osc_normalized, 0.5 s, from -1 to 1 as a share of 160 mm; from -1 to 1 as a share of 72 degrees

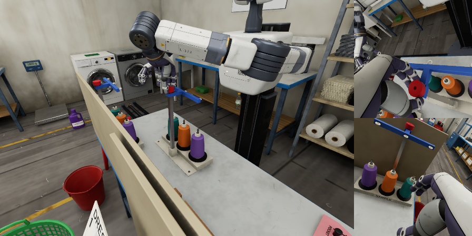R 459 -302 238, 25 22 -94, 96 -18 21, 73, tips 15 3 124, 24 91 126, 6 91 125, -10 40 66, -22 39 59. L 545 29 316, 0 0 -100, 77 63 0, 25, tips 15 -26 124, 25 -68 126, 6 -63 125, -10 -43 56, -22 -42 51. Camera 858 555 535, -48 -73 -49, -82 57 -4

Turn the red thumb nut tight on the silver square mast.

[0.000, 0.000, 0.000, 0.000, 0.000, 0.000, -0.53, 0.000, 0.000, 0.000, 0.000, 0.000, 0.000, 0.000, 0.000, 0.000, 0.000, 0.000, 0.000, 0.000, 0.000, 0.000, 0.000, 0.001, -0.002, 0.002, 0.000, 0.457, 0.01, 0.000, 0.064, 0.002, -0.005, -0.065, -0.005, 0.006, -0.085, 0.000, 0.001, 0.014, 0.039, 0.003, 0.011, 0.038]
